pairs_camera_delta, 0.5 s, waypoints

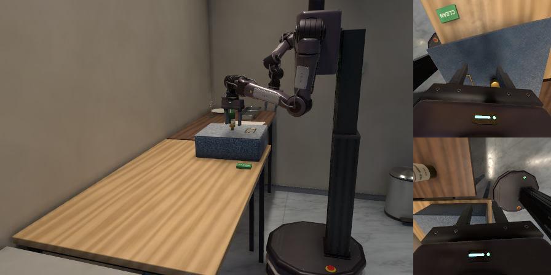R 375 -165 1835, -9 94 32, 95 18 -27, 45. L 137 -77 1611, 4 96 27, -81 -13 58, 66. Base. Camera 1333, -4 -96 -27

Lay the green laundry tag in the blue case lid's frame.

R: position x=+0 y=+0 z=+0 rotation rx=+0.1 ry=+0.0 rz=+0.0 | L: position x=+17 y=+38 z=-92 rotation rx=+1.2 ry=+33.7 rz=+9.9 | base forward=+0 left=+0 turn_left=+0.0
